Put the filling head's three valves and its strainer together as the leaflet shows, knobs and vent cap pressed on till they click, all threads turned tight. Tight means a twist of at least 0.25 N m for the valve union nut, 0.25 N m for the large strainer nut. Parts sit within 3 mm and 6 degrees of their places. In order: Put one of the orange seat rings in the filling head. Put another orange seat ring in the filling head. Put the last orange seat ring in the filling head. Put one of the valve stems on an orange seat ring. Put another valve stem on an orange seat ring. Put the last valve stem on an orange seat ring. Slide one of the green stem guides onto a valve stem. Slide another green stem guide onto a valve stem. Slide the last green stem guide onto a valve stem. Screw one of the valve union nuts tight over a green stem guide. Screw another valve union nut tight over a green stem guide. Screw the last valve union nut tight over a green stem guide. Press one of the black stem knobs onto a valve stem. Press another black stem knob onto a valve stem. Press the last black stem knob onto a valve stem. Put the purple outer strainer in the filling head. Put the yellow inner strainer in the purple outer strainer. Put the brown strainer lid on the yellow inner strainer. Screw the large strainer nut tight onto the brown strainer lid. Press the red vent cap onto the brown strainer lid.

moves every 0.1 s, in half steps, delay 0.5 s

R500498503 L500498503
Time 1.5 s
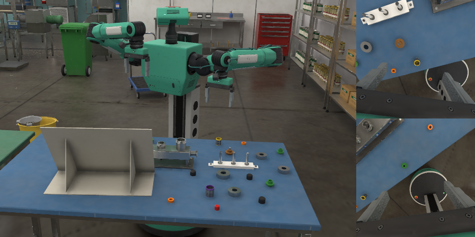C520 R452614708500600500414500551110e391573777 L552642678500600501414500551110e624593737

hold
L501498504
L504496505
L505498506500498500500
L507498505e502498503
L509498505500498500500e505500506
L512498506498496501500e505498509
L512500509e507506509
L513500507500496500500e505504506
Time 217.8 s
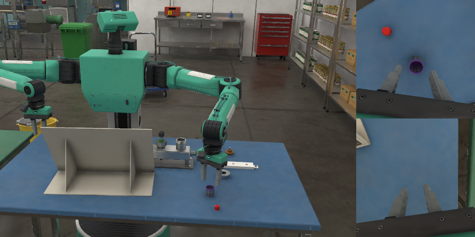C520 R347671647500600500400500508033e268607696 L537688573501600500423501564055e562617662

hold
L500498503
L500498503501500502462
hold
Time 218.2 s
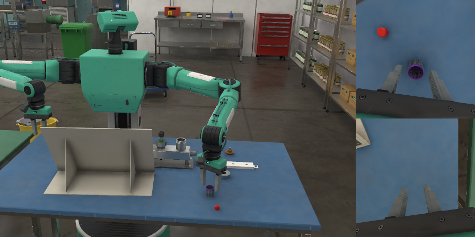C520 R347671647500600500400500508033e268607696 L536694573501600500423501564055e561620661

hold
hold
L500496503
L498482504
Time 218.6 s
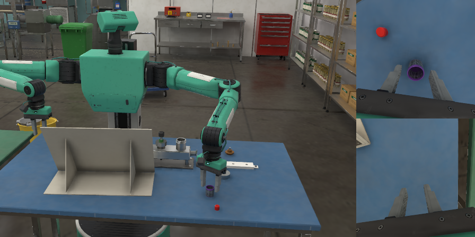C520 R347671647500600500400500508033e268607696 L536694573500600500423501564055e561620662

L496462511
L486446534e520476522
L477438561e529470541
L471438579
L465444588
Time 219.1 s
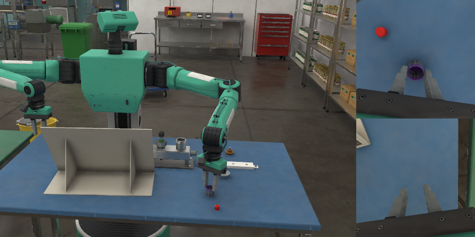C520 R347671647500600500400500508033e268607696 L536694573500600500423500564033e561620661

L464450590
L463452592
L463452592
L462452591500500500500
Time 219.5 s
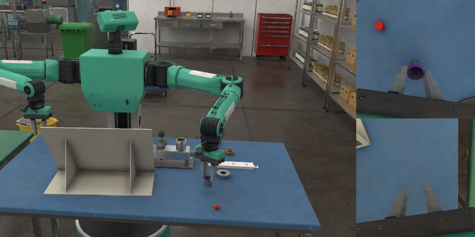C520 R347671647500600500400500508033e268607696 L534685579500600500423500564033e565615667

L462452591
L462452594e516488540
L462454594
L463458592
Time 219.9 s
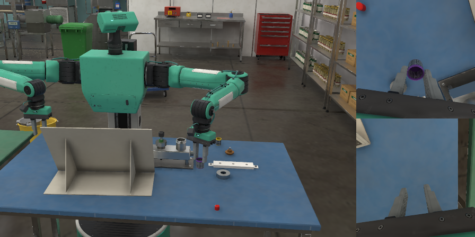C520 R347671647500600500400500508033e268607696 L526674597500600500423500564033e573613679

L465472591
L465486586
L472500568
L480508546
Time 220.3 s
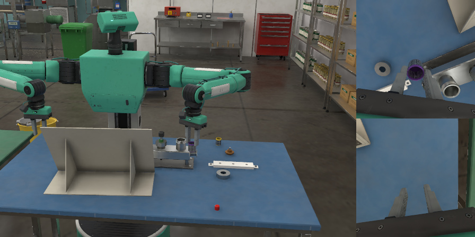C520 R347671647500600500400500508033e268607696 L518664616500600499423501564033e577612689

L490506523
hold
hold
L498516501
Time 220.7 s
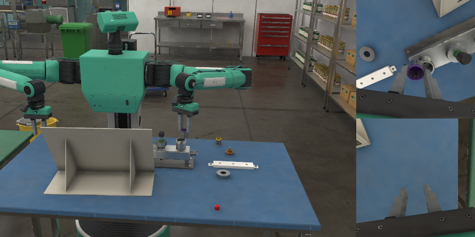C520 R347671647500600500400500508033e268607696 L511658634500600499423501564033e580612696

L496532501
L497542502
L498542501
L500536503
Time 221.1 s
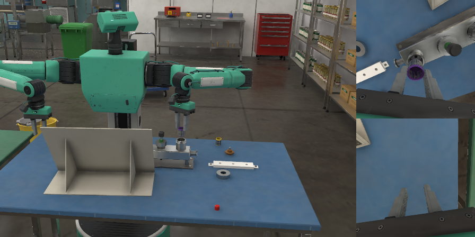C520 R347671647500600500400500508033e268607696 L508659640500600500423500564033e581613698

L500526503
L500514503
hold
hold
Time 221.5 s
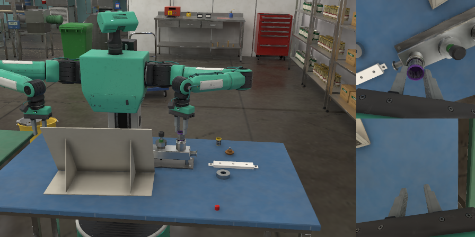C520 R347671647500600500400500508033e268607696 L507665640500600500423500564033e580614698

hold
L500498500500500500517
hold
hold
